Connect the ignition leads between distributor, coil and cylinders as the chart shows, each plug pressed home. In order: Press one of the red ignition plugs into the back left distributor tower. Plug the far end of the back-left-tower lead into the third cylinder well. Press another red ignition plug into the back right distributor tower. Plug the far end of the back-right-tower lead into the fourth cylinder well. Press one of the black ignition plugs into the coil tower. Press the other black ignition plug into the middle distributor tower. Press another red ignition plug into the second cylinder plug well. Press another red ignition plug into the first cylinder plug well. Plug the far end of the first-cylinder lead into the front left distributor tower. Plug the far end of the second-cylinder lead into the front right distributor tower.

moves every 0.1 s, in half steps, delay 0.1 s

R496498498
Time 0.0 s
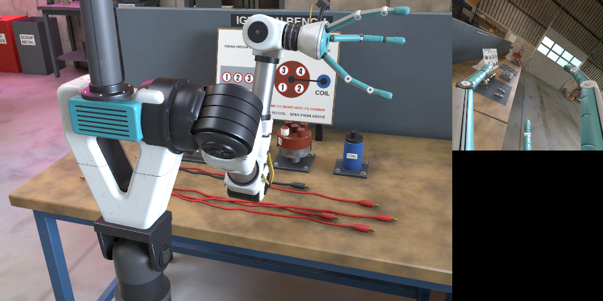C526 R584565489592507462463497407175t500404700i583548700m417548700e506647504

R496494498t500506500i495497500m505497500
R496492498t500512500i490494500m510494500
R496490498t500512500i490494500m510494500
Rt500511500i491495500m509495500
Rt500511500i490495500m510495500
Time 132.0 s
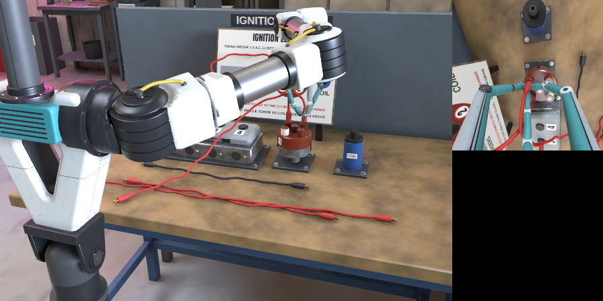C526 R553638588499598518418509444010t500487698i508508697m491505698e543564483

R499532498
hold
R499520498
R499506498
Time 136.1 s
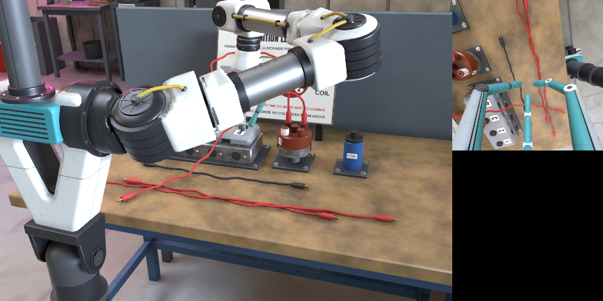C526 R503625540491600497409491459030t500478699i519511699m481511700e551553460

R383530494464530517500e467498582
R383532494464530517500e466504581
R383532494464530517500e465510579
R383532494464530517500e465518576
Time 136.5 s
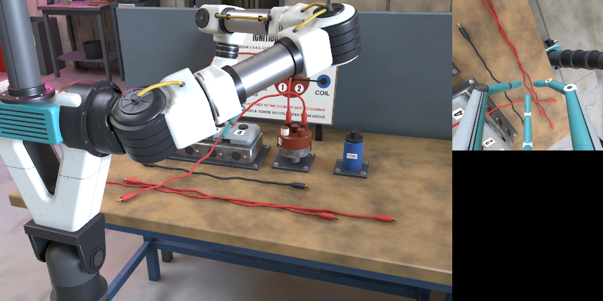C526 R484630538481596480405476478030t500478699i519511699m481511700e545552474

R381534493464530517500e465526574
R381538493464530517500e464530572
R380544491464530517500e464536569
R380552491464530517500e466546565
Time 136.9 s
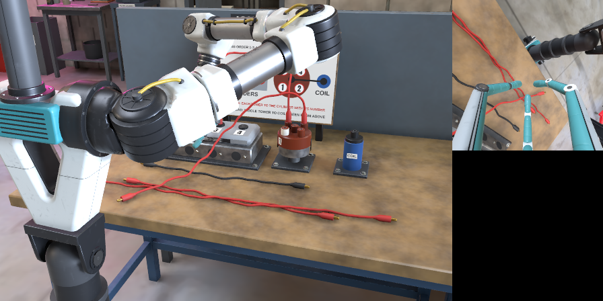C526 R465635536468588466406466499030t500478699i519511699m481511700e539554486

R380558491464530517500e466556562
R383568491464530517500e465564564
R386574492466528516500
R390582491469526516500
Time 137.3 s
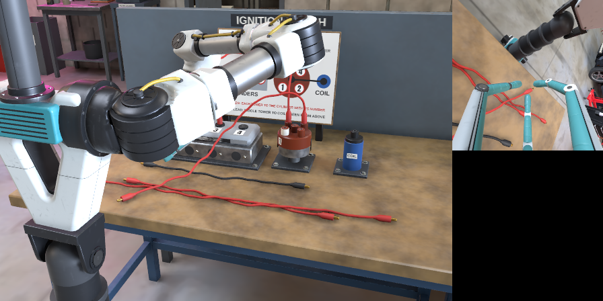C526 R446644534455577455411460522030t500478699i519511699m481511700e533561497

R394586490472524513500
R409582491476522512500e470578536
R421574490479520510500e470568530
R440560493485516507500
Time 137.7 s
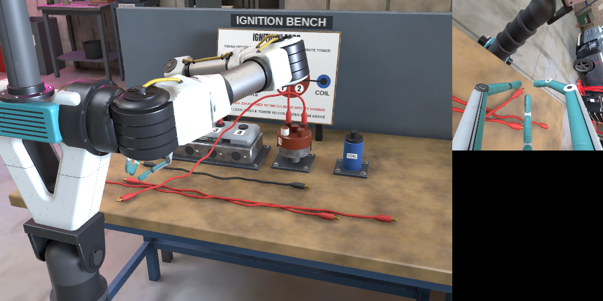C526 R428656532443565450418459540030t500478699i519511699m481511700e526574506

R454546495488512505500
R471528496
hold
hold
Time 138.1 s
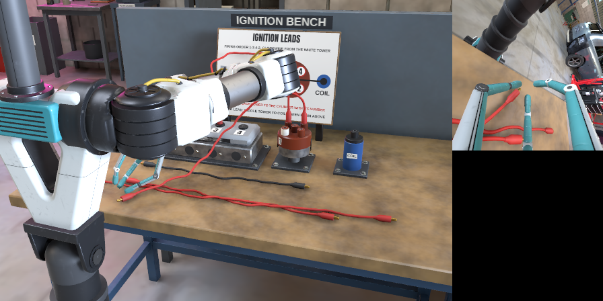C526 R420664531437559449423460549030t500478699i519511699m481511700e523582509

hold
hold
R503506503
R506512508
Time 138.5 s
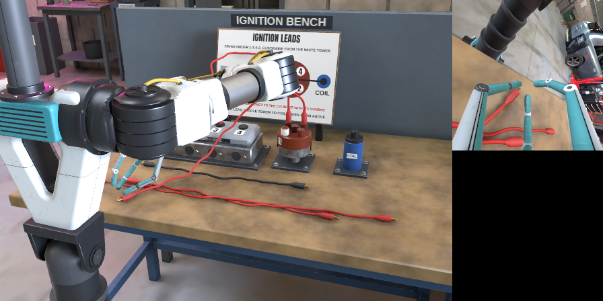C526 R419665531437559450423460549030t500478699i519511699m481511700e523582509

R512524514
R514530517500502500500
R513536515
R509536514e492524506
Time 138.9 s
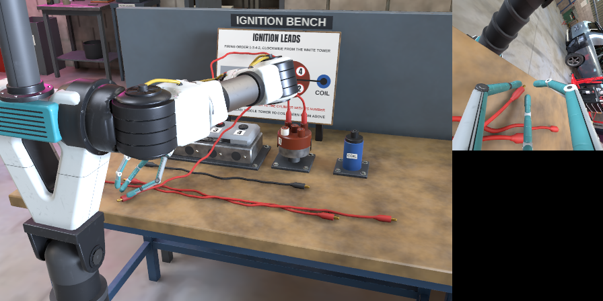C526 R421669534437559450423460550030t500478699i519511699m481511700e522584509

R504534507e491520508
R500528503
R498516501
hold
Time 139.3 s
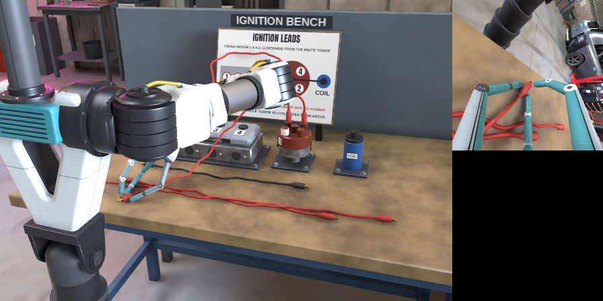C526 R422673535436559450423460550028t500481698i519511699m483512699e521588510

Rt500498501i499499500m501498500
Rt500504499i491495497m508493497
Rt500510497i483491494m516488494
R496508501t500513496i480489492m519487492
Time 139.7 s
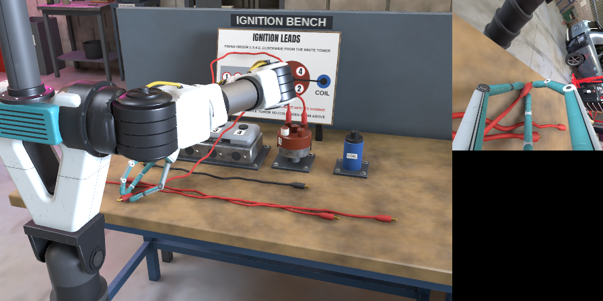C526 R423674535437559450423460550018t500485697i514508698m487509698e521588510

Ri488493495
Rt500511497i488493496m516488493
Rm515487493
hold
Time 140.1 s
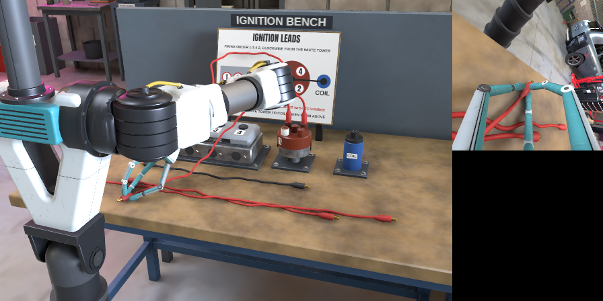C526 R422674535436559450423460550012t500487697i509506696m490509698e521588510

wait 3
Rm514486493
hold
hold
R497488500
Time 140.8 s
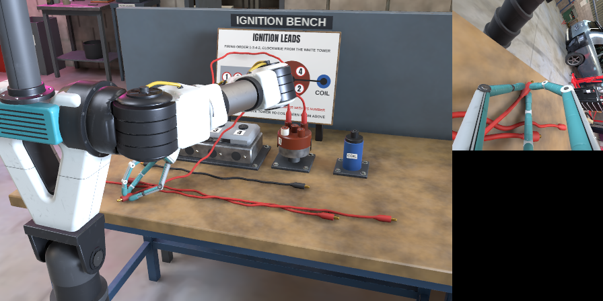C526 R422674535436559450423460550012t500487697i509506696m490509698e521588510

R497470500
R501442502505500496500e515460490
R505418503509498492500t500507498i497499499m508490496e518434487
R511402507518496485500e517404486
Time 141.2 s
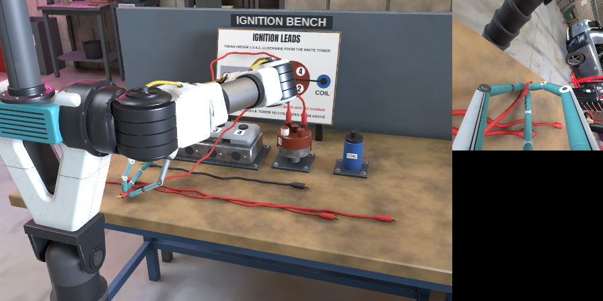C526 R423669535437560451423460550011t500486697i507504696m489508698e522586510

R517394511526494478500i498499500m509490496e516386484
R524394516532492473500e509374479
R530398517537490469500t500509497i497497499m510489495
R530400517538490468500
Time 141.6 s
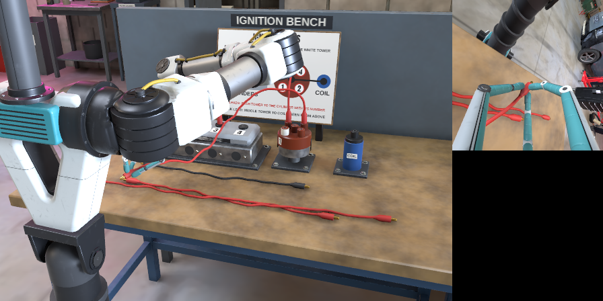C526 R427655538446573458417463542012t500486697i508504696m488507698e524569507

R527404517538490468500t500508498i497498499m509489496
R527406517538490468500e493390464
R528408518538490468500e489390459
R531408518538490468500e487392456
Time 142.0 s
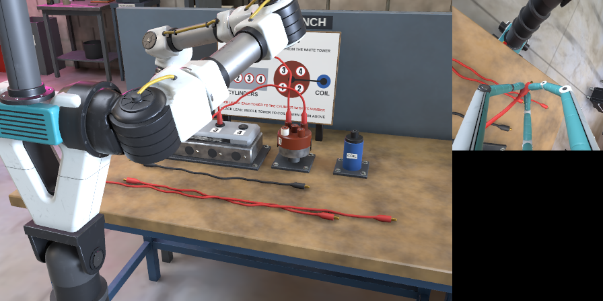C526 R433640542462588473409470530012t500485698i507504696m487507698e524550502

R531410518538490468500
R536414522538490468500i499498499
R542420528540492467500
R554428536540492467500e492432450
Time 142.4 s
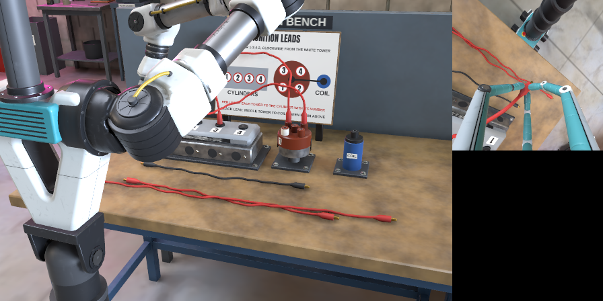C526 R439627547479597491404481520012t500485698i507504696m487507699e521534496

R564438542540492467500e494442450
R579450554538490468500t499509497i499499500e503458453
R590462563538490468500e512472458
R600478570535492470500e519488466
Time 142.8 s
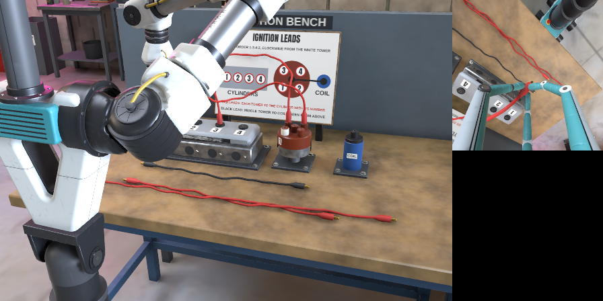C526 R452618555496599512401495512012t500486698i508504696m487507699e520524488

R604490574532494473500t499509497i500499500m511489494e525502474
R608504576529494476500e530516480
R610512578526494478500t499509497i499498500m512488494e532526486
R611520579524494479500t499509497i500499500m510489495e533532490
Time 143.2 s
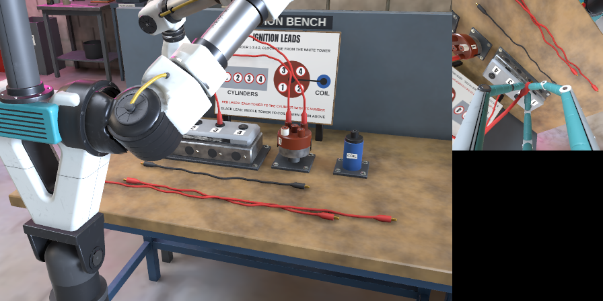C526 R469617568509595529401507509012t500486698i508504696m488507698e523523484

R611524579523494481500t499509497e533536496
R608528579521496482500t499509497m510488495e533540499
R605532579521496482500t499511497i497499500m512487494e541562505
R598548577518496485500t499512496i495497499m514485493e544580512
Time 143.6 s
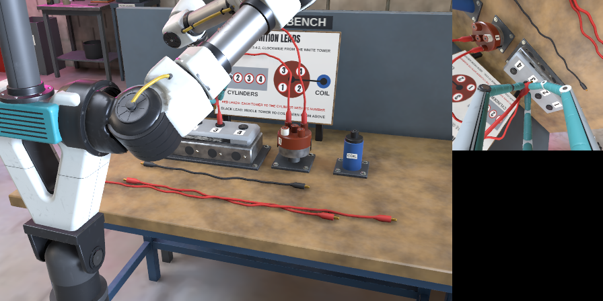C526 R488620582518590540402516507012t500486697i509504696m488507698e528528483

R589562574517496486500t499514495i493496498m515484492e540586519
R571574566512498490500t499514495e535596526
R548576554509498492500t499514495e526588525
R529566541t499513496
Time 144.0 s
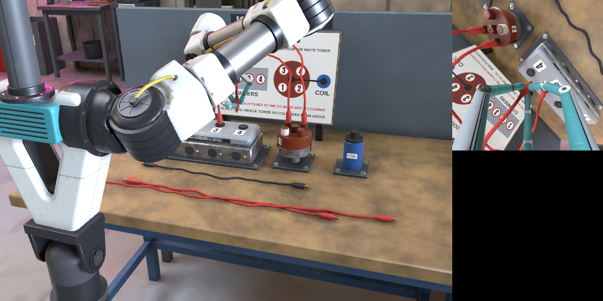C526 R502630594523585547403522507011t500486697i507504697m488507698e533540486

R518554527t499508497i502501500m510487494
R507532515t499509497
Rt499509497
R498502501503500500500t499509497
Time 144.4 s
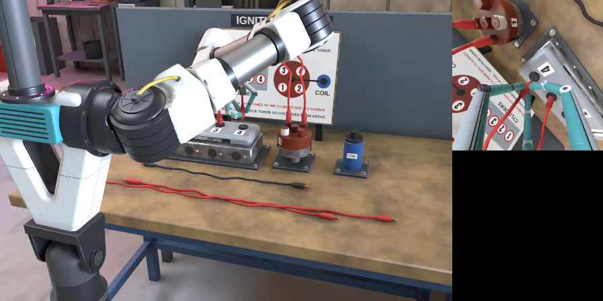C526 R506639599524584549403523507012t500486697i509505697m488507698e535549490

hold
hold
hold
R497508497502496496500
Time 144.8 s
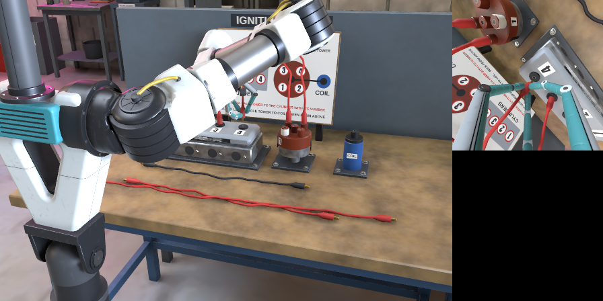C526 R506639599523584549403523507013t500486697i509505697m488507698e535550489

R497518497504492492500
R497520497504492492500
R499514498
R497506500
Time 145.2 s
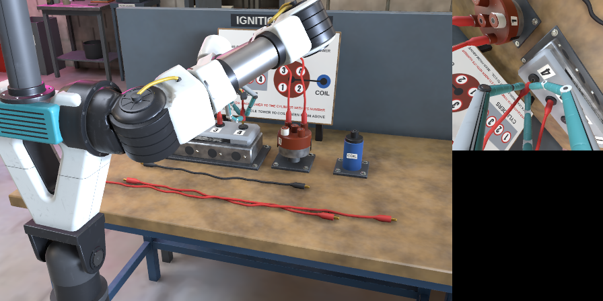C526 R506642599524582551404526504013t500486697i510505697m488507698e536552490

R497504500e509520498
R496506498e510528499
R499508498e512532498
R499510498e510524497
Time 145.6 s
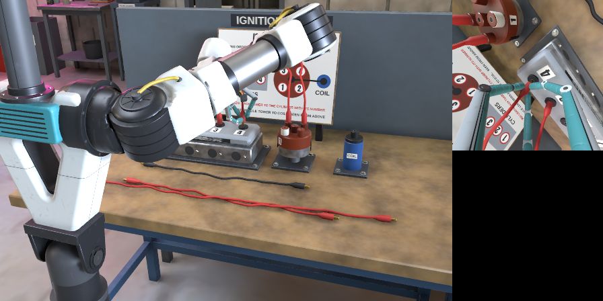C526 R506643599525582552404527504013t500486697i510505697m488507698e536554490

R499510498e504520502
hold
Rt499510497i498499500m511487494
Rt499511496i495498499m513486493
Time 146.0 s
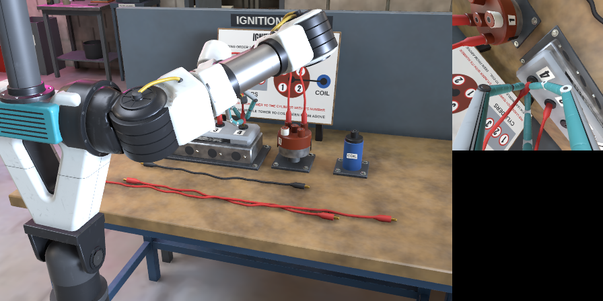C526 R506644599525582552404527504013t500486697i510505697m488507698e537557490

Rt499513496i493496498m514484492
Rt499514496i492496498m515484492
Rt499514496
R497506500t499521492i483490493m524479487
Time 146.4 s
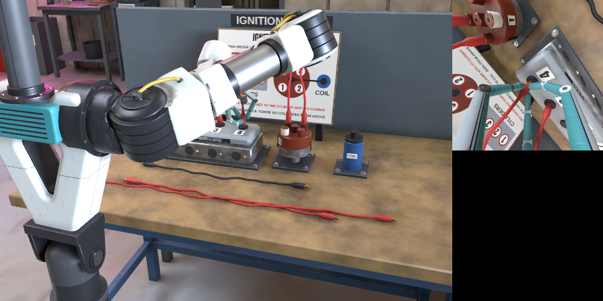C526 R506644599525582552404527504012t500486697i509504697m488507698e537557490

R497510500t499523490i480488490m527477484
R497514500t499524490i480488490m528477484
R498520501t499523491
R500522500t499522491m528476483
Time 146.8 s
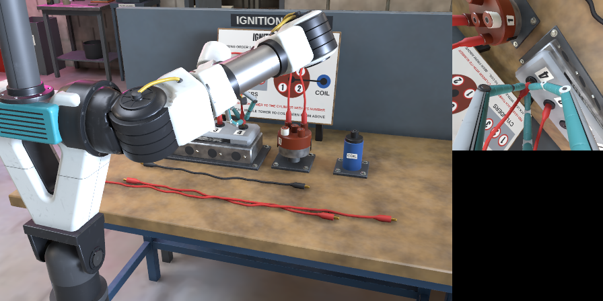C526 R506645599525582552404527504010t500487696i507504696m488507698e537557490

R500522500t499522491
R500524500
R501524502t499523491i483490492m529477483
R501522502t499522492i483490493
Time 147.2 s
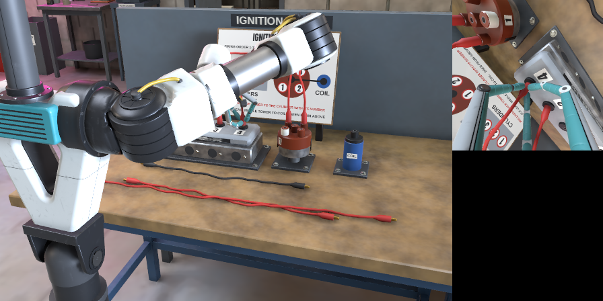C526 R505646599525582552404527504010t500486696i506503695m487505698e537559490

hold
R501516502i478488489m531485485
R500506503
R500496503
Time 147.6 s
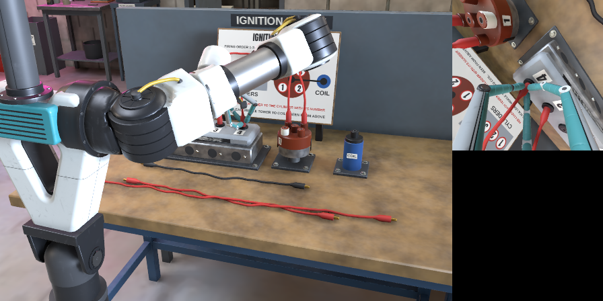C526 R506647599525582552404527504009t500487696i506503695m489507698e538559490

R500486503m521479488
R498478507t500516495i483493494m514484492
Rt500511497i489497497m508488495
Rt500490504i510511507m488500506
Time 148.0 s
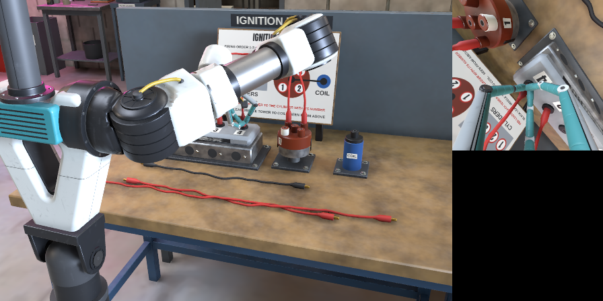C526 R506647598525582551404526504000t500491696i504497693m503506694e538559490

Rm492497505
hold
Rm494495504
Rt500502500i497500500m492496503
